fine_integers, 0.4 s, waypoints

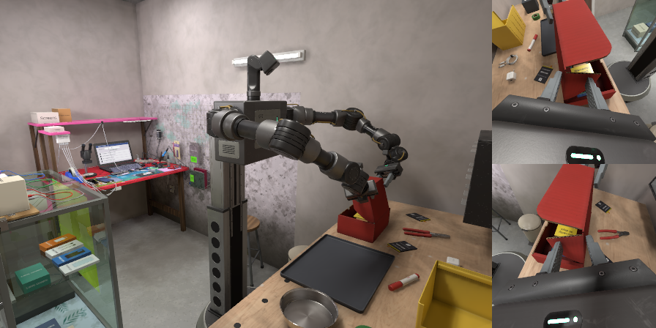R 569 49 186, -1 85 -53, 90 24 36, 45. L 583 270 187, -13 -83 -54, -86 37 -35, 46. Base. Camera 824 -1093 571, -58 78 -23, 80 60 0
56862,4888,18611,-12523,-20121,-10979,4490,58272,26962,18652,11001,-20662,10200,4562,0,0,0

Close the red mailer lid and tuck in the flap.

53575,5041,14641,-12519,-20122,-10943,4472,54995,27245,14726,11002,-20637,10192,4539,-1,1,1
